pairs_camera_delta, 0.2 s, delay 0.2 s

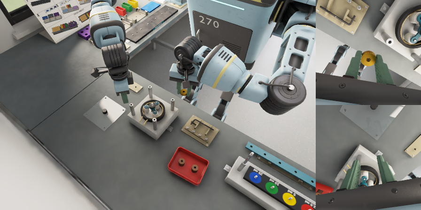R -133 -35 832, 3 60 80, -21 -78 59, 36. L 105 -54 835, 3 60 80, -95 -23 21, 28. Base. Camera 781, -3 -60 -80

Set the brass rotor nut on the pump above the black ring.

R: position x=-70 y=+16 z=+40 rotation rx=-1.0 ry=-14.3 rz=-19.2 | L: position x=-76 y=+11 z=-24 rotation rx=-1.2 ry=-23.7 rz=-31.5 grip=-28 | base forward=+0 left=+0 turn_left=+0.0
